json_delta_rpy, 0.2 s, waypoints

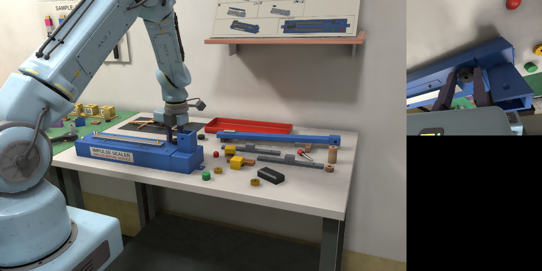R 578 -23 68, 1 0 -100, -18 -98 0, 32. Base. Camera -286 -529 454, 84 41 -35, 42 -90 -5

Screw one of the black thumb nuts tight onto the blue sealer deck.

{"arm": {"position": {"x": -0.7, "y": 0.2, "z": 0.0}, "rotation": {"roll": 0.0, "pitch": 0.0, "yaw": -3.2}, "grip": 0.27}, "base": {"forward": 0.0, "left": -0.2, "turn_left": 0.0}}
